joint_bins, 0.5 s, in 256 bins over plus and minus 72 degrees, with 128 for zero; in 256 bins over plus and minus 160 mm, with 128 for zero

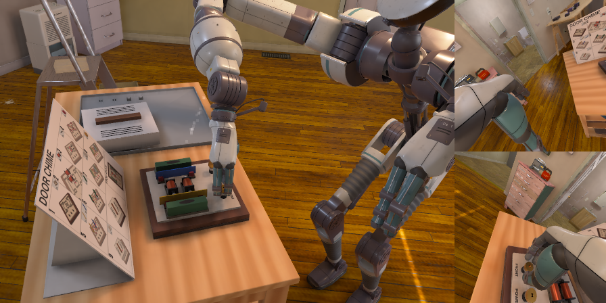R joints 151 53 -125 123 76 -38 33, 665 -131 75, 0 -2 -100, 73 68 -2, 26, tips 21 35 154, 34 81 155, 9 82 154. L joints 129 70 -66 129 76 -93 61, 617 291 295, 0 0 -100, -100 -9 0, 119, tips 22 14 152, 30 -130 154, 6 -130 154. Torso joints 318. Base. Camera 1180 470 732, -54 -62 -57, -78 63 5

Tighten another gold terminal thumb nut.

104 132 158 113 179 113 34 56 128 128 128 128 128 128 128 128 128 128 128 128 128 128 128 128 255 128 128 128 128 128 128 128 128 128 127 128 128 128
